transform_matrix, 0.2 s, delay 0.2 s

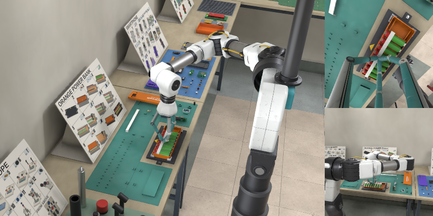R 413 -172 38, 1 0 -100, -100 -1 -1, 2, tips 0 -10 197, 4 4 199, -4 4 199. Base. Camera 65 1356 1227, 20 -81 -55, -96 -27 6
matrix: 0.008 -1.000 0.012 0.413 -1.000 -0.008 0.004 -0.172 -0.004 -0.012 -1.000 0.038; gripper: 0.002; thumb: 0.000 -0.010 0.197; index: 0.004 0.004 0.199; middle: -0.004 0.004 0.199
base: 0.000 0.000 0.000

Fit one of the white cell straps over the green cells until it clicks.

matrix: 0.009 -1.000 0.000 0.413 -1.000 -0.009 0.002 -0.173 -0.002 0.000 -1.000 0.038; gripper: 0.000; thumb: 0.000 -0.008 0.198; index: 0.004 0.002 0.197; middle: -0.003 0.002 0.197
